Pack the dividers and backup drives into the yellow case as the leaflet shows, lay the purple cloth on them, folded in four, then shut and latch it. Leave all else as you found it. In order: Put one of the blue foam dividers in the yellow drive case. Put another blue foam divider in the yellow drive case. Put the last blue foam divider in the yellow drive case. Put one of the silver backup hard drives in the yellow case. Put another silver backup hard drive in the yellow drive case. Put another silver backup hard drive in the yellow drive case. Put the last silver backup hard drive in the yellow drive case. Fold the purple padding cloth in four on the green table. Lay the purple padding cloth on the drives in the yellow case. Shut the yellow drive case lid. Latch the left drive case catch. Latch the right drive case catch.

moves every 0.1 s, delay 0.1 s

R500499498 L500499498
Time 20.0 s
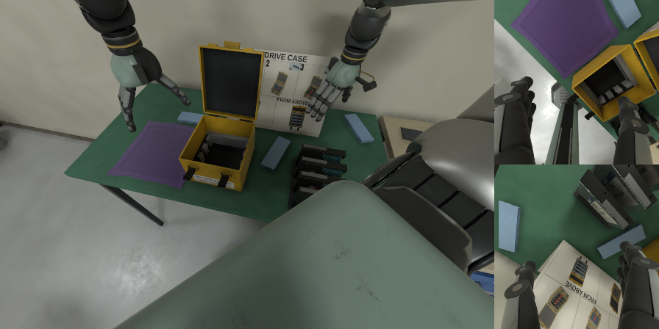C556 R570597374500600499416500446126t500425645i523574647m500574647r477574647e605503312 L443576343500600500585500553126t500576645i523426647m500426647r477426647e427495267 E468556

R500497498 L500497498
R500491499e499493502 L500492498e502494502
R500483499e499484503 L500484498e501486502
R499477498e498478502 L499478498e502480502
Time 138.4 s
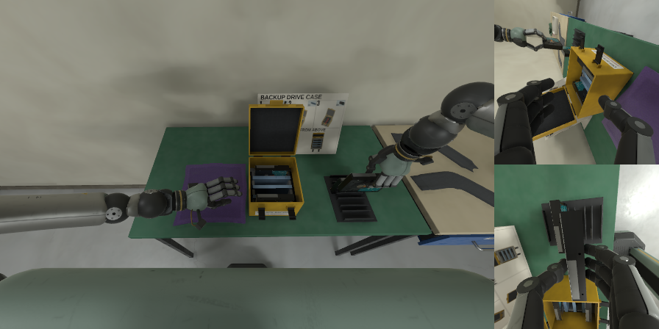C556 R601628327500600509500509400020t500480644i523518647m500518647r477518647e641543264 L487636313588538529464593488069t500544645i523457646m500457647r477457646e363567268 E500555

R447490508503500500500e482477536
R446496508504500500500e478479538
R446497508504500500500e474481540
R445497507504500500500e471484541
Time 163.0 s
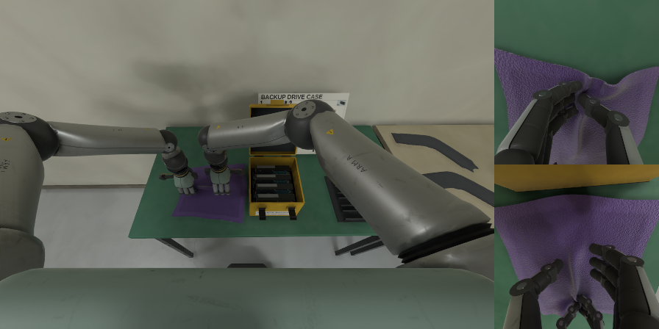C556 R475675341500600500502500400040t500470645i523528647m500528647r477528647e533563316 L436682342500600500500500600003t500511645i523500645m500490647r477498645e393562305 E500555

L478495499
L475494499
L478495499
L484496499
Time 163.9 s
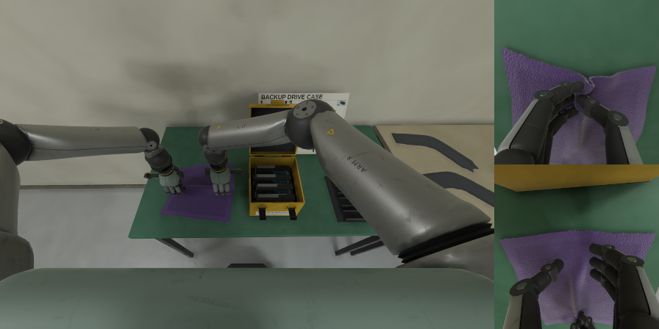C556 R475675341500600500502500400040t500470645i523528647m500528647r477528647e533563316 L424680341500600500500500600002t500510645i523502645m500490647r477498645e386559299 E500555

R501509498
R501515498500501500500
R501517498
R500516498500501500500
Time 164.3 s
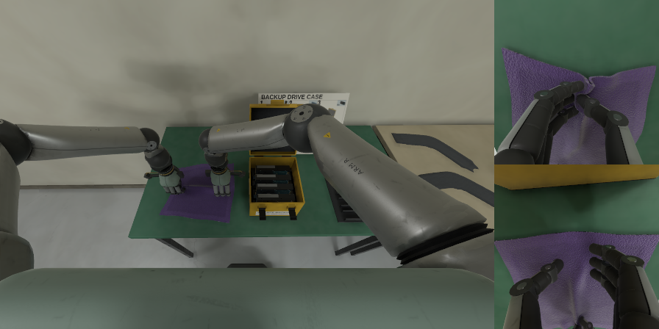C556 R475680340500600500501500400040t500470645i523528647m500528647r477528647e532567315 L424680341500600500500500600002t500510645i523502645m500490647r477498645e386559299 E500555

R500509498
hold
hold
R502500499t500504500i500496500m500496500r500496500
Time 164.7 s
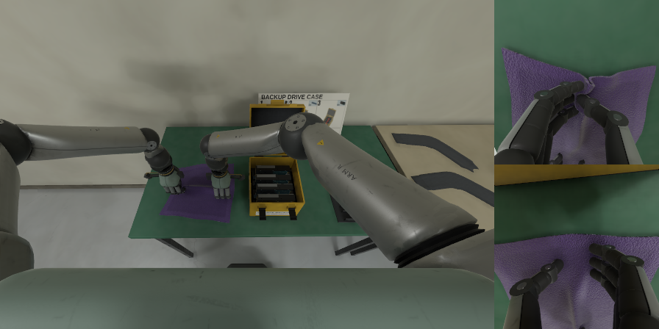C556 R475683340500600500501500400040t500470645i523528647m500528647r477528647e531569314 L424680341500600500500500600002t500510645i523502645m500490647r477498645e386559299 E500555

R502501499t500505500i500495500m500495500r500495500
Rt500505500i500495500m500495500r500495500
R501501499t500505500i500495500m500495500r500495500
Rt500505500i500495500m500495500r500495500
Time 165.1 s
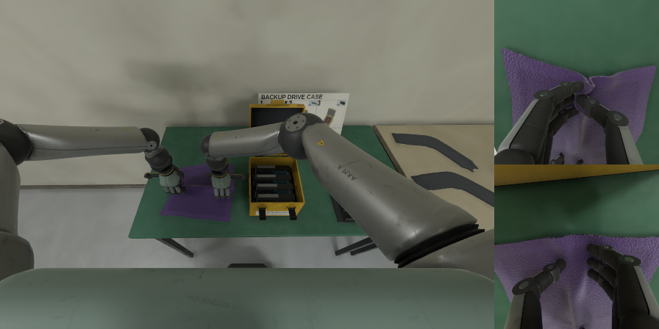C556 R475684340500600500501500400030t500475645i523523647m500523647r477523647e531569314 L424680342500600500500500600002t500510645i523502645m500490647r477498645e386559300 E500555

Rt500505500i500495500m500495500r500495500
Rt500505500i500495500m500495500r500495500
Rt500505500i500495500m500495500r500495500
R501501499t500505500i500495500m500495500r500495500
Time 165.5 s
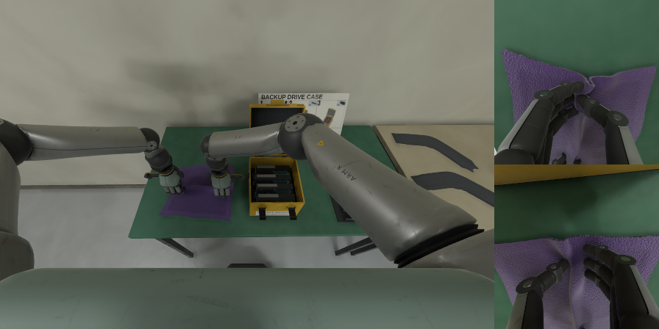C556 R475684340500600500501500400019t500480645i523517646m500517647r477518646e531569314 L424680342500600500500500600002t500510645i523502645m500490647r477498645e386559300 E500555

Rt500505500i500495500m500495500r500495500
Rt500505500i500495500m500495500r500495500
R502501499t500505500i500495500m500495500r500495500
Rt500505500i500495500m500495500r500495500
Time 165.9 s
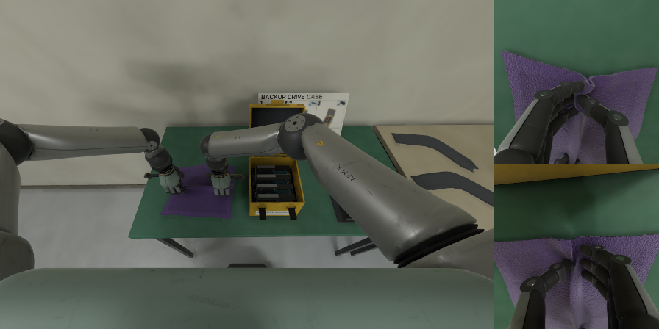C556 R475684340500600500501500400010t500485645i523512646m500512647r477512646e530569314 L424680342500600500500500600002t500510645i523502645m500490647r477498645e386559300 E500555

Rt500506500i500495500m500495500r500495500
Ri500495500m500494499r500495500
Rt500502499i500495500m500493499r500495500
Rt500501499i500495500m500498499r500495500
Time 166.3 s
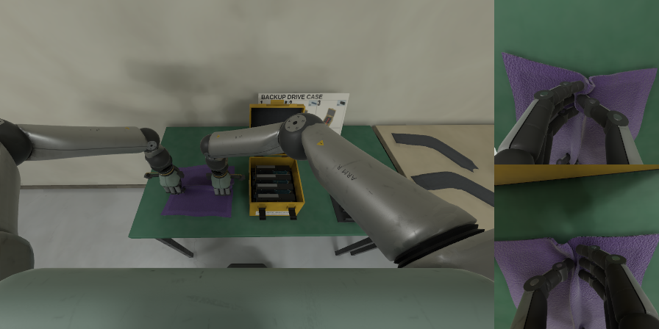C556 R475684340500600500501500400006t500487646i523507647m500511648r477508647e531569314 L424680342500600500500500600002t500510645i523502645m500490647r477498645e386559300 E500555

Ri500494500m500498499r500494500
Ri500494500r500494500
Rt500504499i500498499m500496499r500498499
Rt500509497i500497498m500494498r500497498
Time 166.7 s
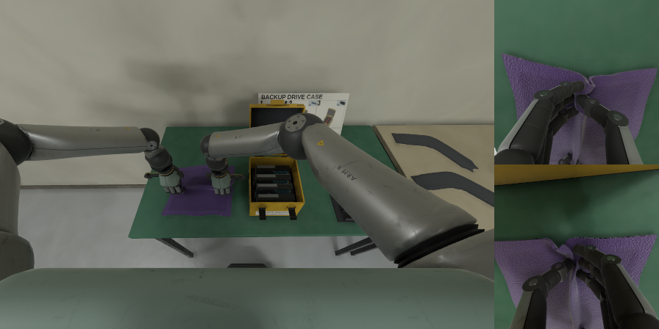C556 R475684340500600500501500400006t500486646i523503648m500510647r477504648e531569314 L424680342500600500500500600002t500510645i523502645m500490647r477498645e386559300 E500555

R502501499t500513495i500495497m500492497r500495497
Rt500513495m500491497
hold
Rr500496498
hold
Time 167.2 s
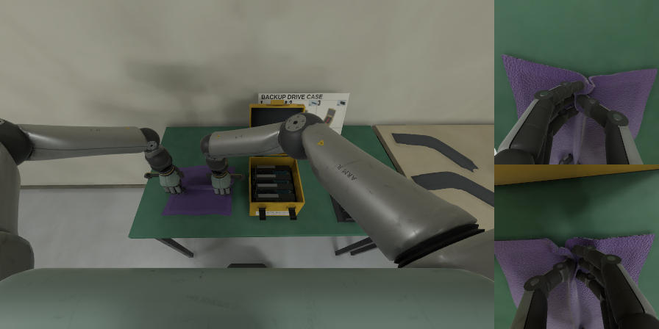C556 R475684340500600500501500400004t500489645i523503646m500510648r477502646e531569314 L424680342500600500500500600002t500510645i523502645m500490647r477498645e386559300 E500555

hold
R501492500 L501493501
R501483501 L502486502
R500479502 L502483502
R500480501500501500500i500496498r500496498 L502484501
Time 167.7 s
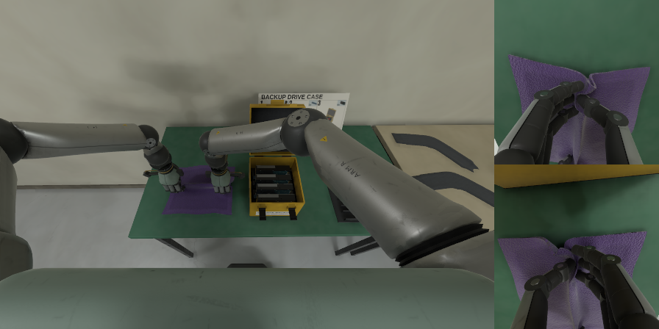C556 R475678341500600500501500400003t500489645i523502646m500510648r477502646e532565315 L425676342500600500499500600002t500510645i523502645m500490647r477498645e385557299 E500555

R500487499
L501496499
R501499499
L501499499
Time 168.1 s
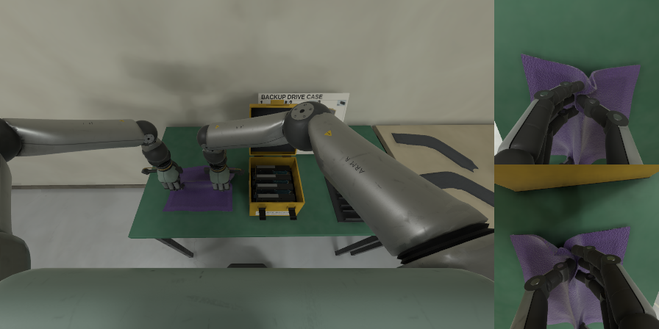C556 R475675341500600500500500400003t500489645i523502646m500510648r477502646e532563316 L425674343500600500500500600002t500510645i523502645m500490647r477498645e385556299 E500555

hold
R501498499 L501498499
R501490500 L501491500
R501481501 L501481501
R502470503 L502469503e499482501
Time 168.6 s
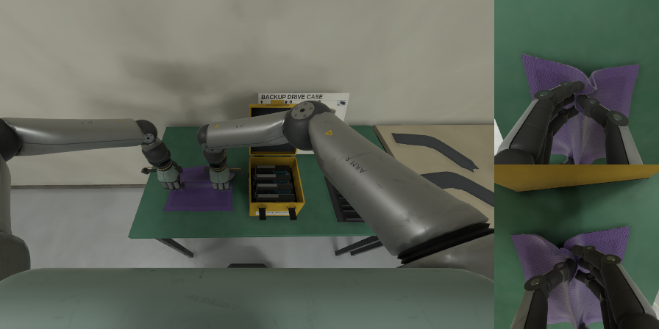C556 R474671342500600500500500400003t500489645i523502646m500510648r477502646e533561316 L425670343500600500500500600002t500510645i523502645m500490647r477498645e384554298 E500555

R502461504 L502460505
R502454505 L502455505
R501456503500499500500 L501457504
R501463501 L501464502
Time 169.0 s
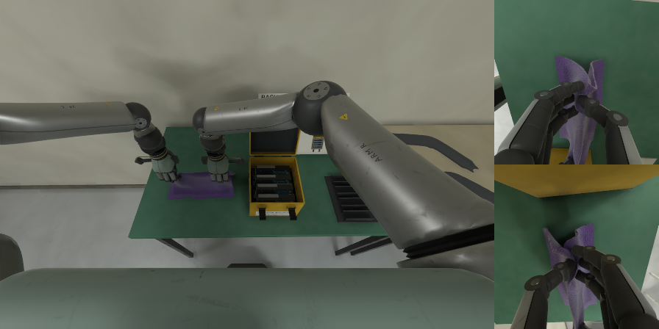C556 R475653344500600501500501400003t500489645i523502646m500510648r477502646e536550318 L425652346500600500500500600002t500510645i523502645m500490647r477498645e382544296 E500555

R501476496 L501477496
R500499490 L501500489
R500519482 L501518482
R500525475 L500525475
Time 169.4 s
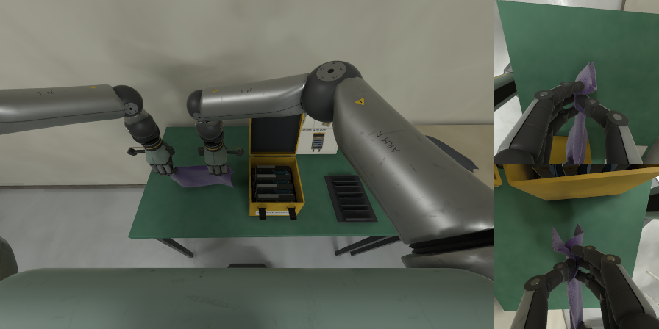C556 R474650342500600500501500400003t500489645i523502646m500510648r477502646e538549319 L425649343500600500500500600002t500510645i523502645m500490647r477498645e380544294 E500555

R501523472e500512500 L500522471
R501521471 L500520470
R500520469 L500520469e493507492
R500520470 L500520470e495507494
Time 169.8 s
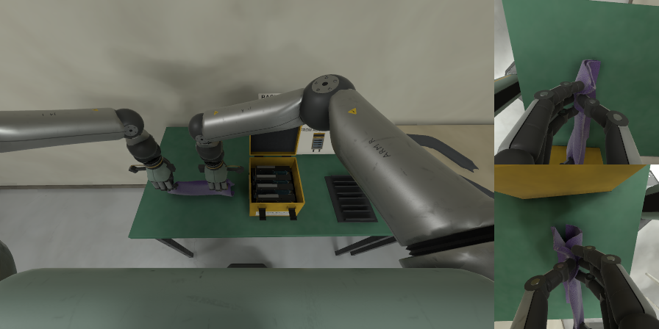C556 R474660330500600500501500400003t500489645i523502646m500510648r477502646e538554319 L425659331500600500500500600002t500510645i523502645m500490647r477498645e376549290 E500555

R500521472 L500520471e495510493
R500522472 L500521472e494514492
R500522472 L499522471e493519489
R500522471 L500522471e492522487
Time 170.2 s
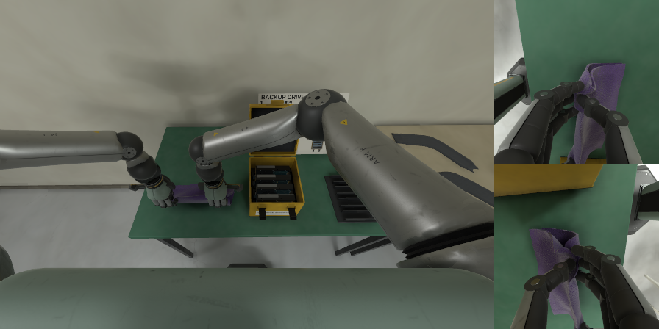C556 R474669317500600500500500400003t500489645i523502646m500510648r477502646e537561318 L425668319500600500499500600002t500510645i523502645m500490647r477498645e373554286 E500555

R500522471 L500521471
R500521470 L500520470
R501518472 L500517471
R500513476 L500513476
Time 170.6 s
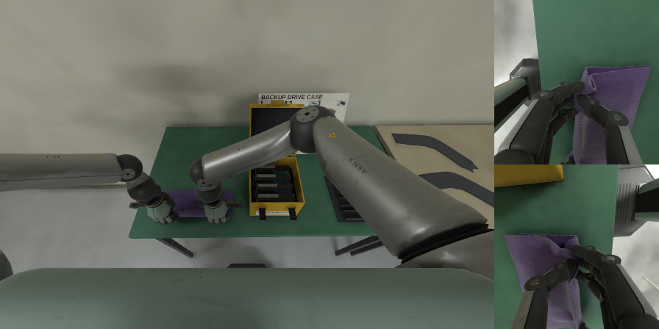C556 R474679305500600500500500400003t500489645i523502646m500510648r477502646e534569316 L424678306500600500499500600002t500510645i523502645m500490647r477498645e370561281 E500555

R500508482e499513496 L500508482e495511489
R501504490t500505497i500502499m500495497r500502500e501510498 L500503489t500495497i500495501m500504498r500498500e498509491
Rt500496499i500511500m500503498r500511501 Lt500504499i500486502m500496499r500489501
R501500499t500490500i500516501m500509499r500516501 Lt500511500i500480502m500491499r500483501
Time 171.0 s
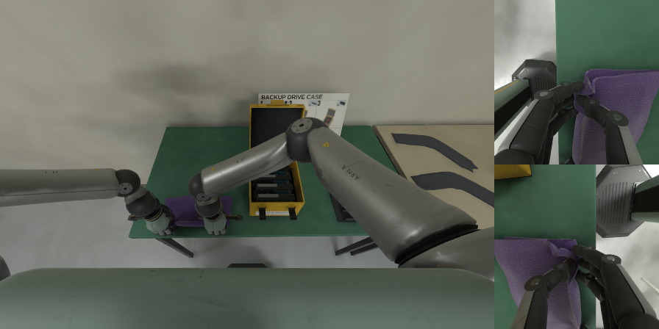C556 R474683299500600500500500400003t500489644i523503646m500511647r477503646e534573315 L424682300500600500499500600003t500510645i523500645m500490647r477497645e369564278 E500555

Rt500488501i500517501m500510500r500516501 Lt500512501i500483501m500490500r500484501
Rt500489501i500511500r500510500 Lt500510501
Rt500491501i500505500m500503500r500505500 Lt500505500i500495500m500497500
Lt500502500m500499500r500499500
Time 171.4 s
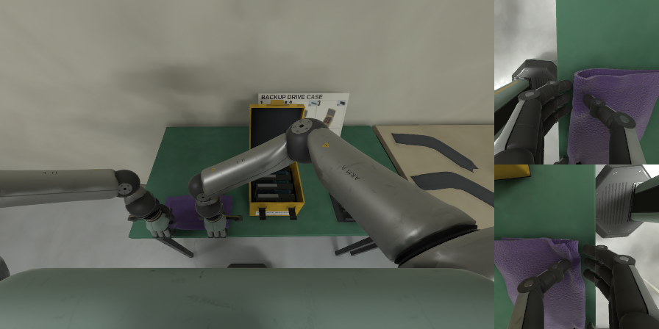C556 R474683299500600500500500400023t500479645i523520646m500520647r477519646e534573315 L424682300500600500499500600023t500521645i523482646m500480647r477481646e369564278 E500555

R501498499t500495500 L501498499
R501491499t500497500 L501490499
R501482500i500501500m500501500r500501500 L502482500t500502500i500498500m500498500r500498500
R504475505t500502500 L504479501500496501500t500505500i500494500m500494500r500495500
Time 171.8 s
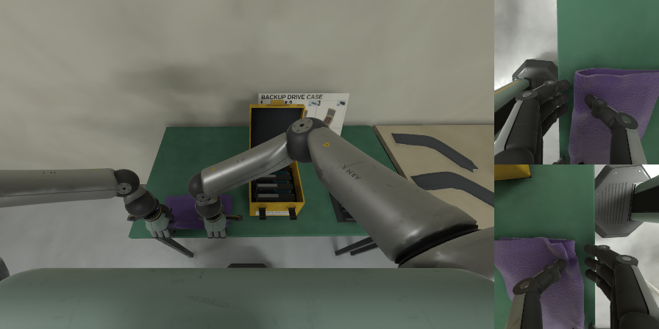C556 R474680299500600500500500400028t500474645i523520646m500520647r477520646e535570315 L424679300500600500499500600024t500522645i523480646m500480646r477480647e368562277 E500555

R509470511t500503500 L507480502500490501500t500509500i500491500m500491500r500491500
R516467523501500500500 L511488504500484500500t500511500i500489500m500489500r500489500
R522466532t500502500 L514495507500479500500t500509500i500491500
R525465536 L515498508500475500500
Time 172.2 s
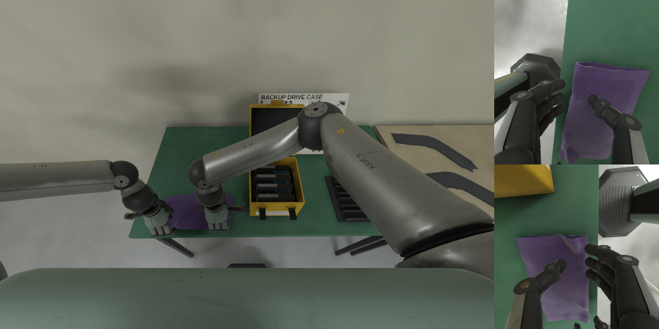C556 R480665309500600501500501400026t500476645i523521646m500521647r477521647e544560320 L428672302500600500477500597045t500532645i523469647m500469647r477469647e370561280 E500555

R526463535 L517497508500472500500
R525461534 L517497507500471500500r500499500
R525460533501500500500e524461502 L517497507501471500500e514502517
R524459532e521455499 L517497508501471501500
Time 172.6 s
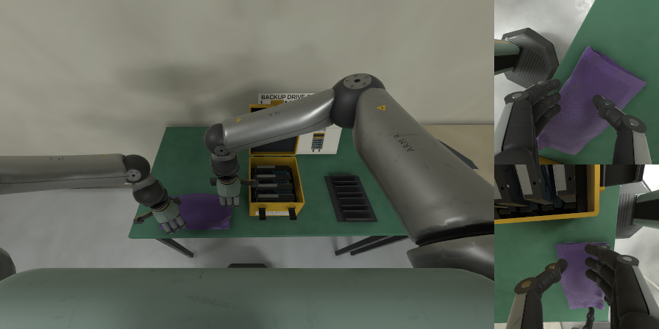C556 R490649324500600501500501400026t500477645i523521646m500521647r477521647e556546322 L435672306500600500438500579049t500534645i523467647m500467647r477467647e374563286 E500555

R524458531e522463497 L517497508500471500500
R525458531e519462494 L517498508500470500500
R525459531501501500500e516460491 L517498508501471500500
R525457531 L517497508501472500500
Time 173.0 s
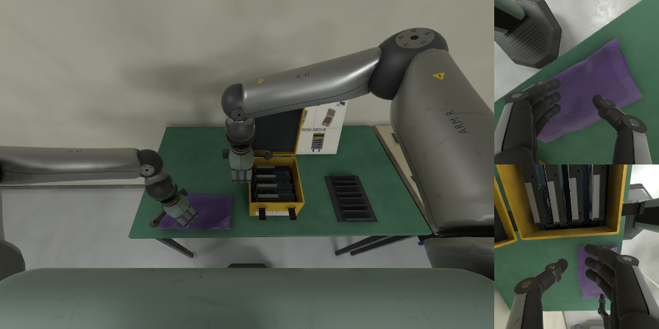C556 R499633337500600502500502400026t500477645i523521646m500521647r477521647e565528319 L441671309500600500413500549049t500534645i523467647m500467647r477467647e380564293 E500555

R525458529 L515497507500473500500
R525457530 L514497506500477500500
R525459530e504471489 L512498505500482500500
R525458532e500469487 L508499503500487500500
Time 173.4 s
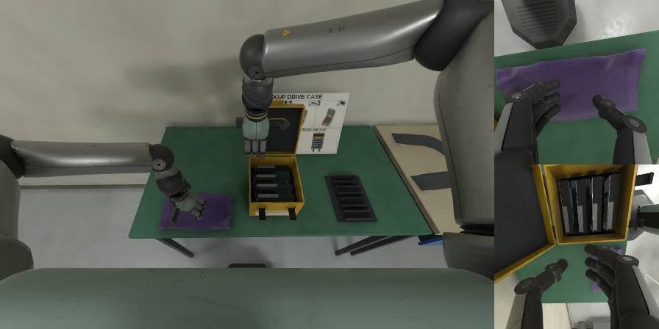C556 R511612353500600503500503400026t500477645i523521646m500521647r477521647e571516314 L447670313500600500401500510049t500534645i523467647m500467647r477467647e384566296 E500555

R524459532501500500500 L505499501501492500500
R525461533 L502499500501496500500
R525464535501501499500
R524473535501501499500
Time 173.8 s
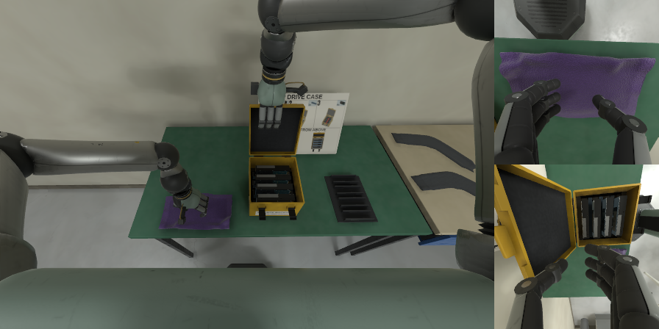C556 R520597367500600503500503400026t500477645i523521646m500521647r477521647e570508311 L449670314500600500400500503049t500534645i523467647m500467647r477467647e385566297 E500555

R521483534502500500500
R515493527
R509501518
R504503508
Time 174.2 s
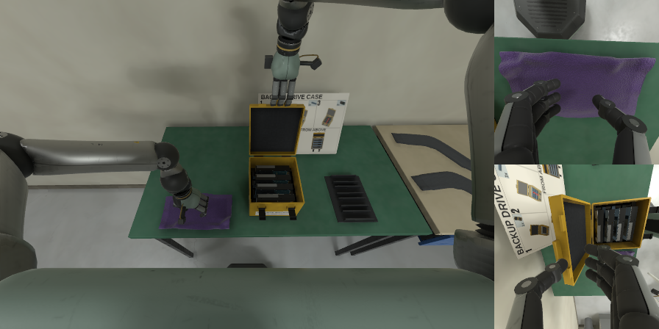C556 R527591380500600505500505400026t500477645i523521646m500521647r477521647e565509311 L449670314500600500400500503049t500534645i523467647m500467647r477467647e385566297 E500555

hold
hold
hold
hold
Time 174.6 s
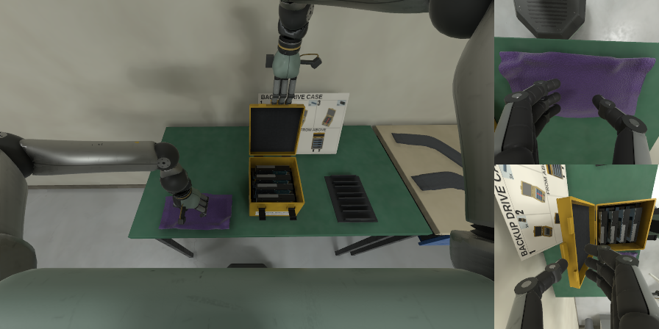C556 R528592382500600505500505400026t500477645i523521646m500521647r477521647e564509312 L449670314500600500400500503049t500534645i523467647m500467647r477467647e385566297 E500555

L501499499
R501500498
hold
R501500498
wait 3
L500504501500499500500
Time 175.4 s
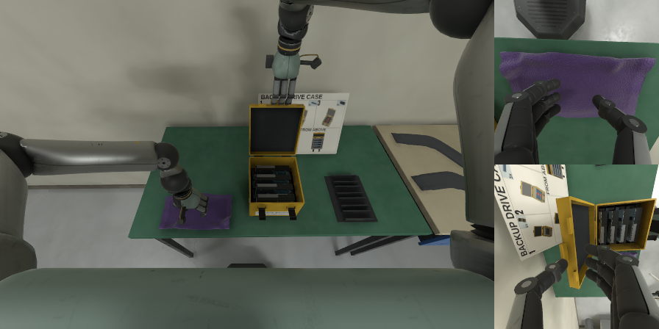C556 R528592382500600505500505400026t500477645i523521646m500521647r477521647e564509312 L449670313500600500400500503049t500534645i523467647m500467647r477467647e385566297 E500555

L500513506500498500500
L501521508500498500500
L501524507500498500500
L500524505
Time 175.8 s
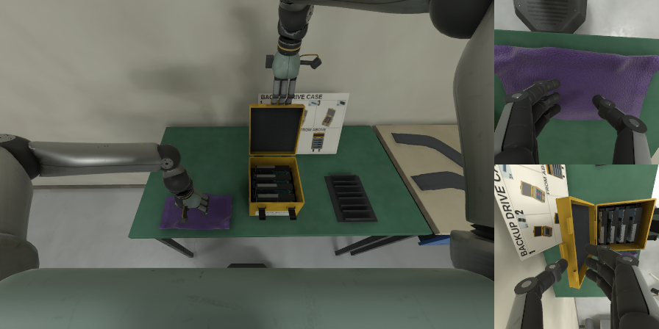C556 R528592382500600505500505400026t500477645i523521646m500521647r477521647e564509312 L449678317500600500400500500049t500534645i523467647m500467647r477467647e387571298 E500555

L500521502
L501515499
hold
L499506499t500496500i500502501m500502501r500502501
